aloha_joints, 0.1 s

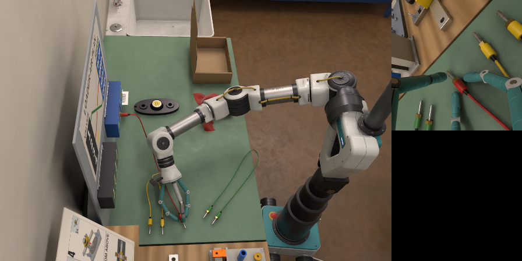R joints 73 5 -76 43 -64 78 -88, 579 214 16, -34 66 -67, 31 -59 -74, 31, tips 0 -25 200, 18 9 199, -18 9 199. Torso joints 348. Camera 591 759 1314, -3 -59 -81, -100 -6 7
[1.268, 0.082, -1.327, 0.749, -1.117, 1.369, -1.539, 0.18, 0.000, -0.025, 0.200, 0.018, 0.009, 0.199, -0.018, 0.009, 0.199, 0.348]

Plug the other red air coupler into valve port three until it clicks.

[1.287, 0.096, -1.323, 0.764, -1.116, 1.385, -1.520, 0.17, 0.000, -0.024, 0.200, 0.018, 0.011, 0.199, -0.017, 0.011, 0.199, 0.348]
